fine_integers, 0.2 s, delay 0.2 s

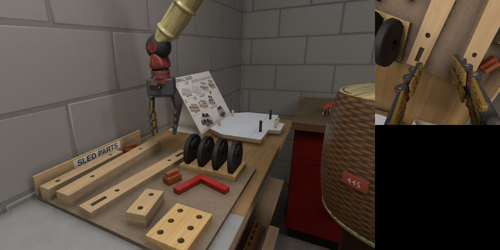R 511 -479 127, -1 0 -100, 89 -45 -1, 57. Base. Camera 707 321 390, -32 -90 -29, -94 34 -3
51135,-47901,12724,-26778,-16397,165,5678,0,0,0

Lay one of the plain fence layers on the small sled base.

61376,-46191,12862,-28434,-13402,107,5678,0,0,-1
